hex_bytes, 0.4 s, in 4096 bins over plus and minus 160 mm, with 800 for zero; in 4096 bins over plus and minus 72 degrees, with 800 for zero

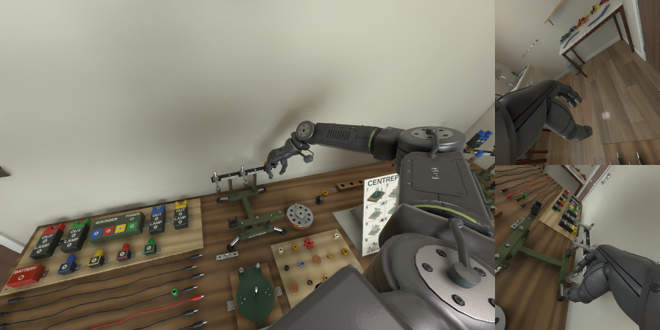R 108 513 506, 1 100 0, -100 1 6, 21, tips 13 16 105, 13 63 106, 6 37 62, -8 34 55, -18 32 50. L -801 431 -71, 0 100 -1, 82 0 57, 44, tips 12 -11 105, 20 -67 105, 6 -68 105, -8 -34 55, -18 -33 50. Base. Head -30 43. Camera 1541, 0 68 73, 100 0 0

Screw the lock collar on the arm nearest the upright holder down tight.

7E87BD80C800800800BE38008008008008008008008008008008008008008008008007FF800800800800731800800800800800800800800800800800800800800800800800800800800
